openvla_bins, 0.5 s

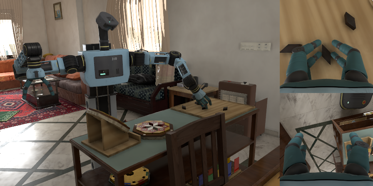R -506 6 1235, 4 97 24, 88 -14 44, 112, tips 19 -66 131, 19 66 131, -19 66 131, -19 -66 131. L 446 79 1662, 60 71 37, 32 21 -92, 25, tips 19 21 131, 19 -20 131, -19 -21 131, -19 21 131. Base. Camera 1342, -4 -97 -24

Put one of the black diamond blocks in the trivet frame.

128 128 128 128 128 128 255 128 128 128 128 128 128 128 128 128 128 128 128 128 118 126 128 128 128 0 128 110 120 128 155 114 128 156 114 128 101 114 128 128 128
